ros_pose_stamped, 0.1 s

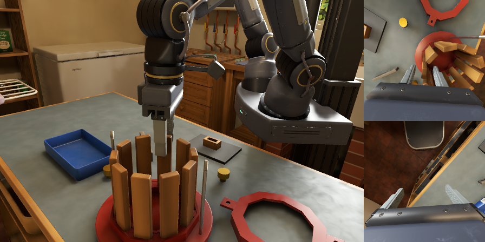R 444 -37 1022, 0 0 -100, 0 100 0, 110. L 433 522 948, 0 0 -100, 18 98 0, 46. Base. Camera 402 954 1180, 0 -92 -40, -100 -1 3
right_pose: {position: {x: 0.4440, y: -0.0370, z: 1.0221}, orientation: {x: 0.000, y: -1.000, z: 0.001, w: 0.001}}
right_gripper: {position: 0.1100}
left_pose: {position: {x: 0.4329, y: 0.5215, z: 0.9482}, orientation: {x: -0.089, y: -0.996, z: 0.001, w: 0.001}}
left_gripper: {position: 0.0459}
base: {forward: 0.0000, left: 0.0000, turn_left: 0.000}

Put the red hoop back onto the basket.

right_pose: {position: {x: 0.4441, y: -0.0371, z: 1.0221}, orientation: {x: 0.000, y: -1.000, z: 0.000, w: 0.000}}
left_pose: {position: {x: 0.4337, y: 0.5216, z: 0.9649}, orientation: {x: -0.089, y: -0.996, z: 0.000, w: 0.001}}
base: {forward: 0.0000, left: -0.0001, turn_left: 0.000}
